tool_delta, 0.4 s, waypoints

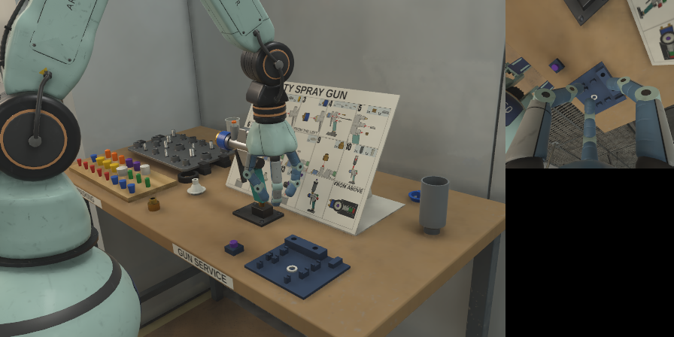R 15 369 827, 0 100 0, 91 0 -41, 32, tips 0 -19 147, 32 18 146, -14 8 146. Base. Camera 1268, -2 35 94, 100 7 0

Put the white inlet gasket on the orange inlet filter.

R464529528500500502490t500502500i490494500m500500500 B500500500
